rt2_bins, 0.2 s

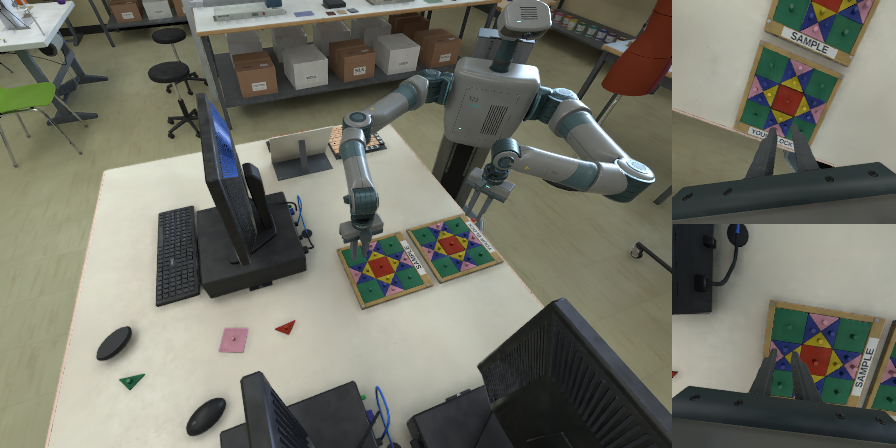R 781 -301 89, 0 1 -100, -64 77 0, 26. L 535 37 166, -1 0 -100, -36 -93 1, 26. Base. Camera 1377 -174 959, -61 -22 -76, -34 94 0

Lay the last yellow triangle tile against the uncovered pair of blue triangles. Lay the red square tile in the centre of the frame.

1 128 128 128 128 128 128 203 128 128 128 128 128 128 203 128 128 128
